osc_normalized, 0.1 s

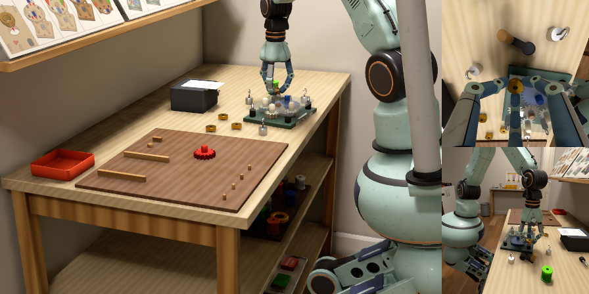R 342 -342 62, 0 0 -100, -84 53 0, 27, tips 0 -21 147, 18 11 147, -19 11 147. Base. Camera -100 1387 554, 32 -88 -36, -94 -33 -1

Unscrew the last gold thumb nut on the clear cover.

[0.002, 0.001, 0.001, 0.000, 0.000, 0.211, 0.83, 0.000, 0.000, 0.000, -0.016, -0.009, -0.008, 0.005, -0.005, -0.008, 0.000, 0.000, 0.000]
